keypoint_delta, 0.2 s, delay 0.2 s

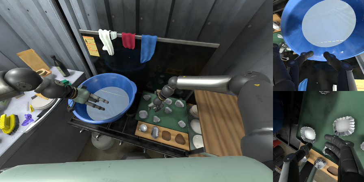R 136 687 375, -33 94 -9, 91 34 23, 34, tips 0 -27 145, 23 25 147, 0 25 147, -23 25 147. L -266 472 334, 26 87 42, -84 -1 54, 27, tips 0 23 145, 23 -102 129, 0 -21 146, -23 -103 129. Base. Head -2 50. Camera 1478, 0 77 64, 100 0 0

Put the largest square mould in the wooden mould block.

R489511496513506506498497500t500505500i500494500m500495500r500494500 L500500500496500503503501498i500500500m500500500r500500500 B500500500
